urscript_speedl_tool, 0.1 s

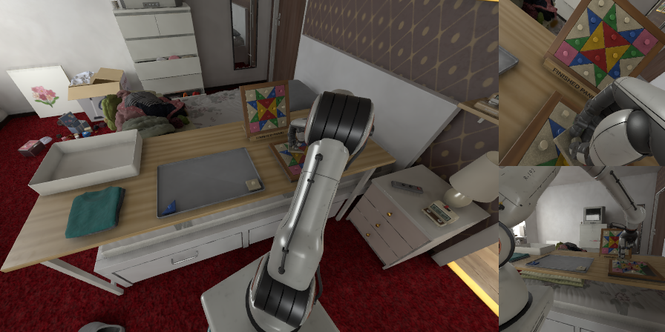R 234 632 761, -3 100 4, -33 -4 94, 6, tips 22 54 177, 33 80 178, 9 81 178, -14 58 86, -30 58 77. Base. Camera 728, 0 72 69, 100 0 0

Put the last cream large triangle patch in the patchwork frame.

speedl(in_tool([-0.239, -0.013, 0.011, 0.03, -0.01, 0.54]), a=5)
rq_move(255)
set_thumb([0.000, 0.000, 0.000])
set_index([0.000, 0.000, 0.000])
set_middle([0.000, 0.000, 0.000])
set_ring([0.000, 0.000, 0.000])
set_little([0.000, 0.000, 0.000])
set_base([0.000, 0.000, 0.00])
